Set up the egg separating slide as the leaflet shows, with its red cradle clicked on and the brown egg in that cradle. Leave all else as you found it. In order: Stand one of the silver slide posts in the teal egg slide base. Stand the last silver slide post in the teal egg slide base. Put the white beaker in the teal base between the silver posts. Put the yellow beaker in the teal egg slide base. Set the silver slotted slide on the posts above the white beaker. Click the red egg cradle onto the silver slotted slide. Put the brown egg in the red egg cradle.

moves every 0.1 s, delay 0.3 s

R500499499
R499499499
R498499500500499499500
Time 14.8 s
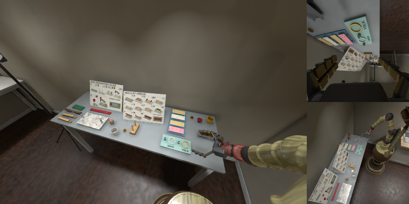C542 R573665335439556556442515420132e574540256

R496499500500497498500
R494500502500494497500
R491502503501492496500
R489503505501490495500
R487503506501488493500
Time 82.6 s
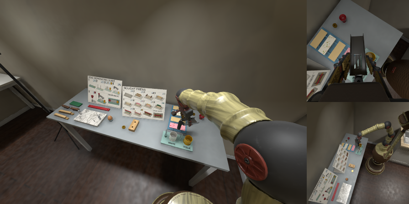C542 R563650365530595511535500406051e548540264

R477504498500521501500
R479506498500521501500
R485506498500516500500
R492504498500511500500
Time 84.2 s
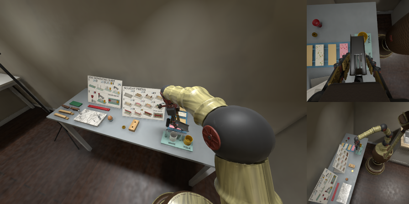C542 R543654364531595491472500404051e542545276

R498500482
R499499484
R499499488
hold
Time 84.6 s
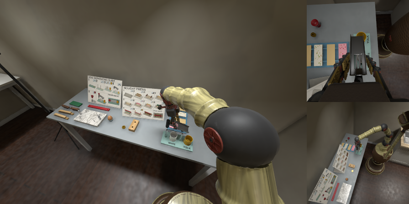C542 R542654361531595491472500404051e542544274

R500499497
hold
hold
hold
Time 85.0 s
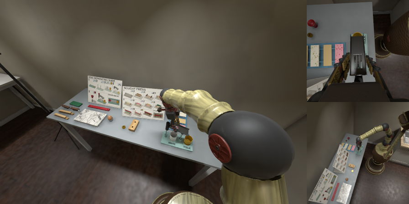C542 R542655357531595491472500404051e542543271

hold
hold
R502497498
R503497498
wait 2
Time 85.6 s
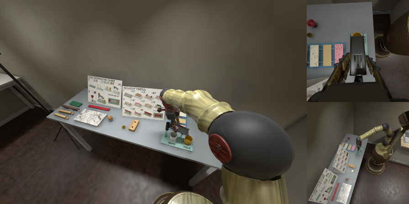C542 R542655357531595491472500404051e542543271

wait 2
R500499499
R500501499501500500500
R499502499
R499503499
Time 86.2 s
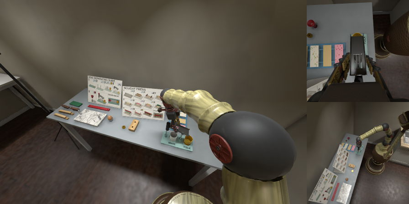C542 R542655356531595491472500404051e542543271

R500503499
R501504499
R501503499
R501503499
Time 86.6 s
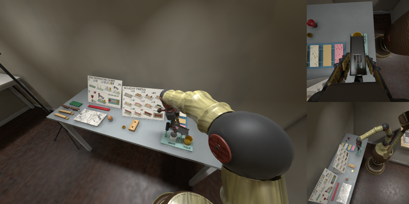C542 R542656357531595491472501404051e542543271

R500503499
R500504498
R501503498
R501503498
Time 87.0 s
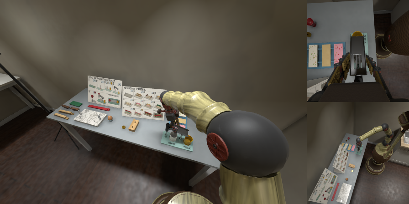C542 R542658357531595491472501404051e542544272

R501503499
R501503499
R501502499
R500501499
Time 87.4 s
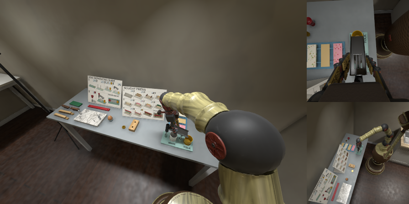C542 R542660356531595491472501404051e542545273

hold
R501498499
hold
hold
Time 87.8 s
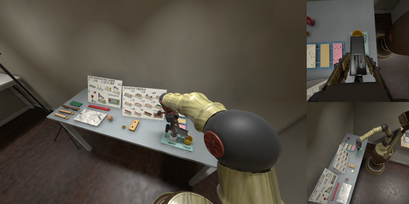C542 R542662357532594491472501404051e541545274

R501498498
hold
hold
R501499498500500500513
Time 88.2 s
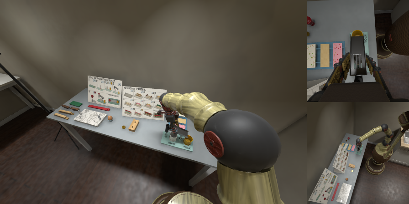C542 R542662357532594491472500404051e541545274

hold
hold
hold
hold
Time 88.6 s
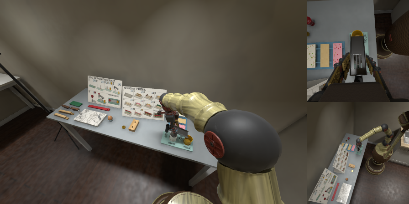C542 R542662357532594491472501404051e541545273

R501498499
hold
hold
hold
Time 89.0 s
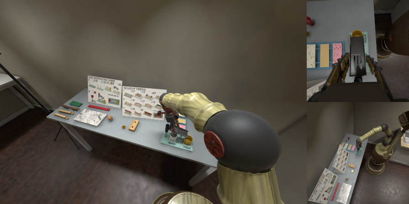C542 R542662356532594491472500404062e541545273

hold
R500495499
R501491499
R501484499
R501478498
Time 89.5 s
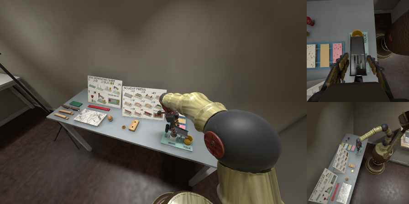C542 R542662357532594491472500404064e541545273

R501474499
R501476499
R504482501500498500500
R508488504500497500500
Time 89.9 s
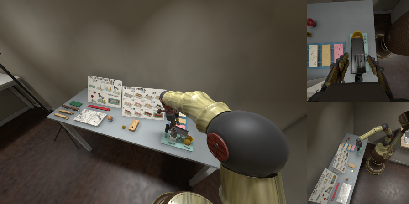C542 R542657356532594491472501404064e542544271

R518493510499493500500
R527498517499489500503
R536501524500485500500
R542502527501482499500
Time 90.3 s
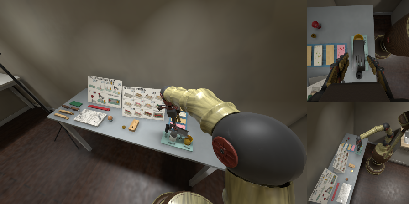C542 R543649358532595492474501403064e543542269

R544501528501481499500
R543502528501481499500
R542503528501480499500
R542505527501480499503
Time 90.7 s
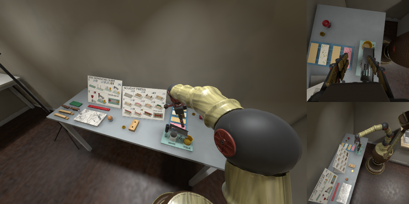C542 R554650365532595496490500401067e546543272

R541505527501480499500
R541506526501480499500
R539506526501480499500
R538507525501480499500
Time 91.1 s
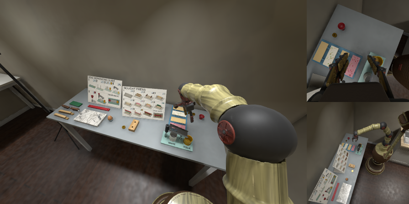C542 R572652378533594506520500402070e551545277

R537509525502480499500
R537511524502480499500
R536512523501481500500
R535513522501481500500
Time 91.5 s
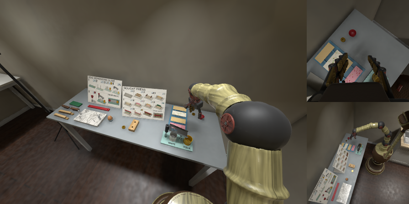C542 R586654388531594514543499410070e556548283

R533516522501480499500
R532518521502480499500
R529521519502480499500
R525523516502481500500
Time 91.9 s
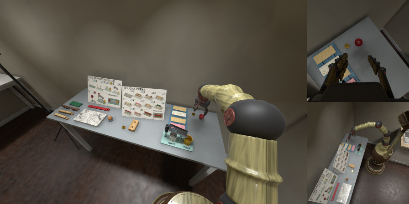C542 R602660399525594523568500427070e564552289

R519524512501483500500
R515522510501485500500
R509516506501489499500
R506510503501493499500
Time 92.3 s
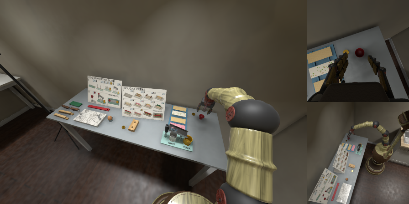C542 R614669407518594530586500448070e571558296

R502503500501496500500
R500500499
hold
hold
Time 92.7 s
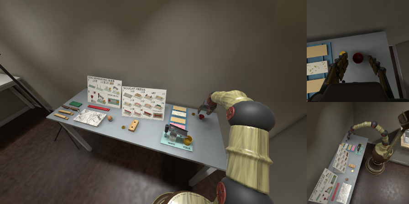C542 R618677410513594533593500463070e576563300

hold
hold
R499499499
hold
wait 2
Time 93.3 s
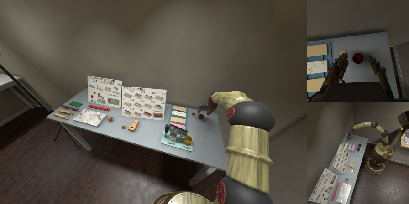C542 R618678410512593534593501464070e576563300

R500503499
R500508500500500499494
R500517500
R500523500500500500492
R500524499
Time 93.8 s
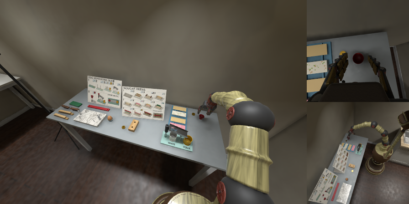C542 R618678411512593534593501464070e576563300

R500520500
R500512499
R500506499
hold
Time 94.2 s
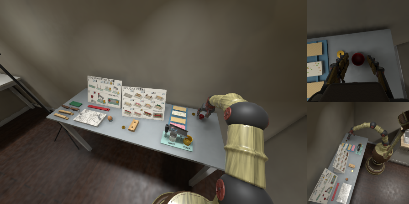C542 R618687411513594533593500464062e578567303

R499500498
R500499498500501500460
R500499499500501500460
R500498499500500500460
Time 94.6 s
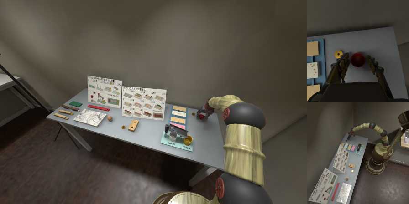C542 R618691411513593533593500464062e578569305

hold
hold
R500498499500500500460
R500498499500500500460
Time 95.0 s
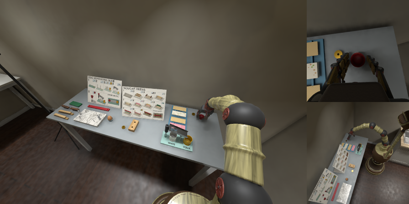C542 R618691411513593533593500464062e578569305

R500498499500500500490
R499498499500500500490
R499498499500500500490
hold
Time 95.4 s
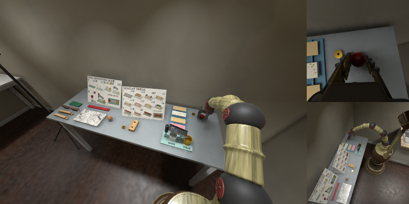C542 R618691411513594533593500464046e578569305

R500498499
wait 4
R500496499
R500493499
R499485498
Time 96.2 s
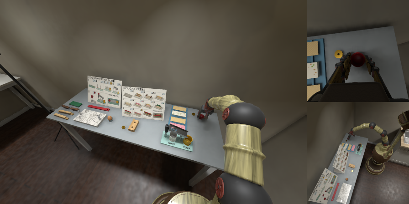C542 R618691411513594533593500464046e578569305

R497478497
R493467496
R489461493500499500500
R483455490500498500500
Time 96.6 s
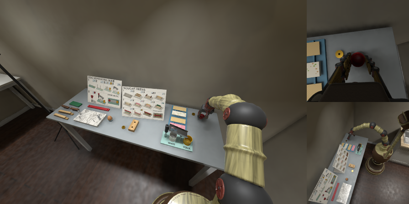C542 R618688410513594533593500464046e578568304

R477455486500497500500
R471456484500496500500
R467460481499495500500
R463464479499495500500
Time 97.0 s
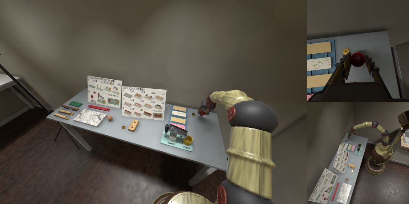C542 R613673408512593534594500466046e574560297

R460467477499495500500
R457471475500494501500
R456473474500493501500
R454477474499493501500
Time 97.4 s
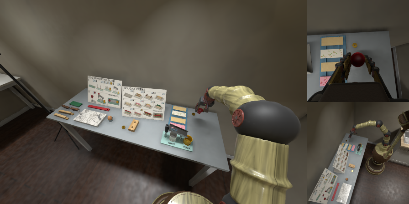C542 R599657401511593535596499472046e566550286

R453479474499492501500
R452483473499492501500
R452484472500491500500
R451486471500491500500
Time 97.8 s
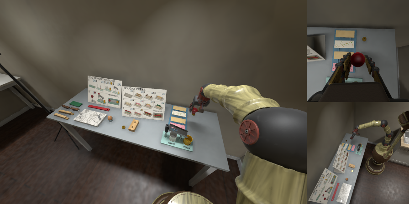C542 R584648392508593536598499479046e559543273

R451487471499490501500
R450490471499490501500
R451492471499489501500
R451494471499489501500
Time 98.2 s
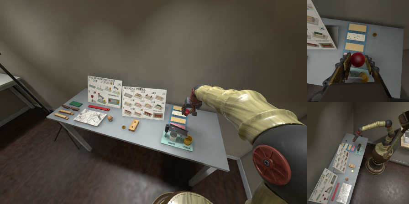C542 R562641380504593536600499492046e553538259

R453495472499489501500
R459497476500491501500
R467499480500492501500
R476503485499494501500
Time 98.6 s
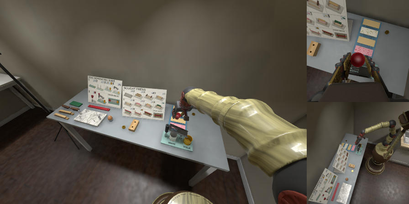C542 R542638369499593536600499507046e550536248

R483506490499495501500
R490507493
R494505495
R497502496
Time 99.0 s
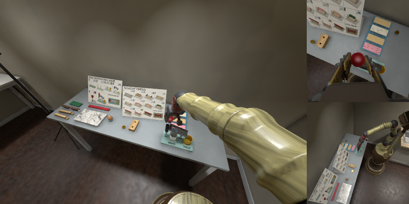C542 R530639362495593535599499516046e550535242

R499500498500499500500
hold
hold
hold
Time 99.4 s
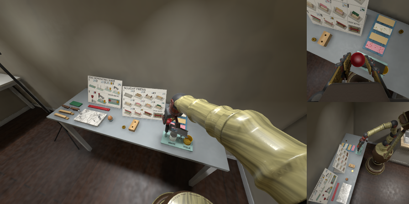C542 R527642361494593535598500518046e549535242

hold
hold
R502497498
hold
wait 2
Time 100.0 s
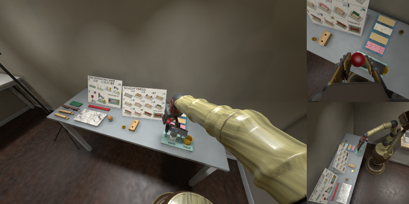C542 R527642361494594535598500519046e549535242

R501499499
R501500499
R501501499
R501502498
R501503498
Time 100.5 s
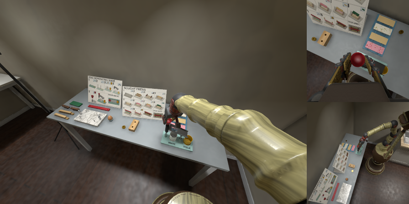C542 R527642361494594535598500519046e549535242

R501504498
R501504499
R501504499
R501504499
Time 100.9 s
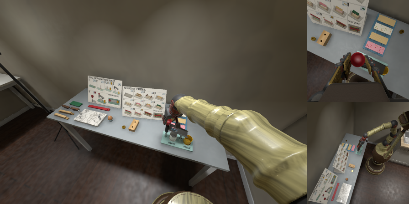C542 R527643361494594535598500519046e549535243

R501504498
R501504498
R501503498
R501502499
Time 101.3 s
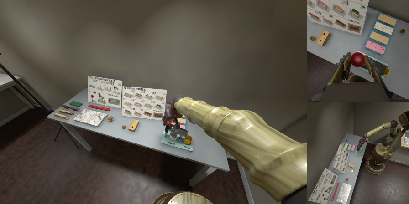C542 R527645361494594535598500519046e549536244

hold
R500499499
hold
hold
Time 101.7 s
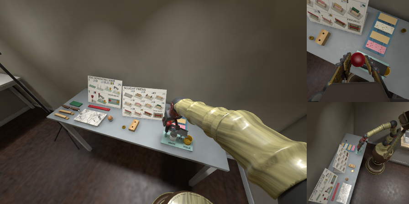C542 R527647361494594535598500519046e549536244

hold
R501500499
R501502499
R501504498
R501507498
R501510498
R501512498
